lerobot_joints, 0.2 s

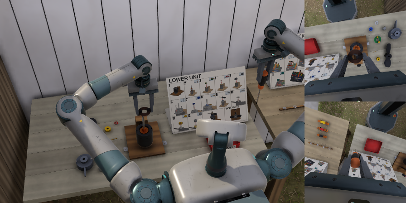R joints 125 64 -95 100 -69 112 -142, 511 -433 1200, 0 1 -100, -5 100 1, 29. L joints 108 31 -88 103 -73 97 -112, 565 118 1107, 0 0 -100, 10 100 0, 56. Torso joints 684. Camera -557 356 2287, 69 -17 -70, -27 -96 -3
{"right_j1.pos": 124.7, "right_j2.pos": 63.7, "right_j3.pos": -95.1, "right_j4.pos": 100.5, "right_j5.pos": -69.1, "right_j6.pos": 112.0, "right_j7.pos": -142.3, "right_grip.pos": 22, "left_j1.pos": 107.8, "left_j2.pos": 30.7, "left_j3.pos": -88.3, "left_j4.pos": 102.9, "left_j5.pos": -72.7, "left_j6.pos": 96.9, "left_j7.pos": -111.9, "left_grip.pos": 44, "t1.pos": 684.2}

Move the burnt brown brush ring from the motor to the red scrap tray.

{"right_j1.pos": 124.7, "right_j2.pos": 63.7, "right_j3.pos": -95.1, "right_j4.pos": 100.3, "right_j5.pos": -69.0, "right_j6.pos": 112.0, "right_j7.pos": -142.4, "right_grip.pos": 0, "left_j1.pos": 109.3, "left_j2.pos": 24.9, "left_j3.pos": -88.5, "left_j4.pos": 101.5, "left_j5.pos": -71.0, "left_j6.pos": 95.9, "left_j7.pos": -107.7, "left_grip.pos": 36, "t1.pos": 683.6}
